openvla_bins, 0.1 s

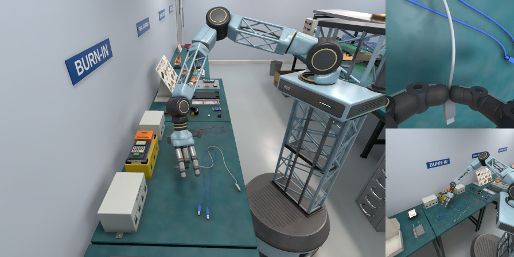R -39 177 984, 9 98 16, 30 12 -95, 0, tips 0 -13 157, 30 95 176, 0 8 160, -30 95 176. Base. Camera 756, -2 -84 -55

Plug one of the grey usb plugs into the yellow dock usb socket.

122 127 131 126 140 135 1 128 128 128 128 128 128 128 128 128 128 128 128 128 128 128
